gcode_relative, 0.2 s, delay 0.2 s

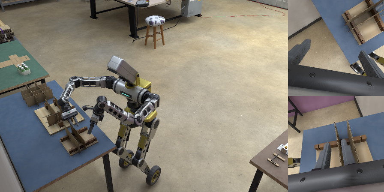R 525 -139 163, 20 78 -59, 97 -25 0, 24. L 561 98 313, 26 -31 -92, -85 -52 -6, 110. Base. Camera 1330 1105 1422, -65 -49 -58, -60 80 -1

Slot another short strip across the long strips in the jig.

T1 G91 G1 X0.3 Y-0.2 Z-21.0
